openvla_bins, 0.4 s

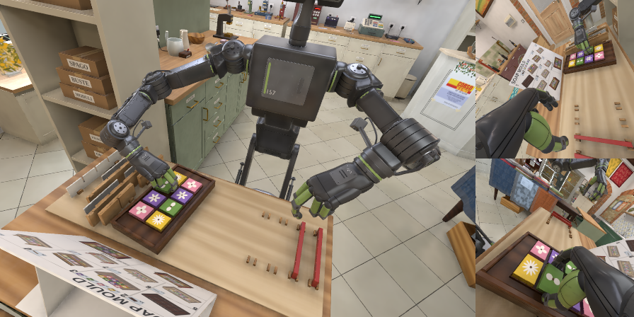R -245 87 771, 10 76 65, 89 22 -40, 51, tips 15 12 125, 24 78 125, 6 79 125, -10 42 56, -22 42 51. L 171 114 511, -10 76 64, 98 -3 19, 60, tips 15 -9 125, 24 -84 125, 6 -84 126, -10 -40 66, -21 -39 59. Base. Camera 647, 10 -76 -64

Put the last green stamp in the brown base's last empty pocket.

128 128 128 123 127 129 143 127 117 129 129 134 128 128 135 129 128 128 128 128 128 128 128 128 128 128 128 128 162 128 128 128 128 128 128 128 128 128 128 128 128 128 128 128 128 128 128
